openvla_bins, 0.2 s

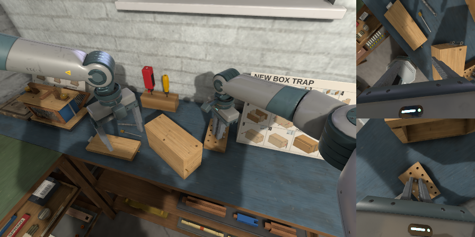R 165 66 745, 4 71 70, -46 -61 64, 19. L -183 64 612, 4 71 70, 73 -50 47, 109. Base. Camera 636, -4 -71 -70

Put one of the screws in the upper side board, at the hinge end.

128 129 129 128 128 128 37 128 128 128 128 128 128 218 128 128 128
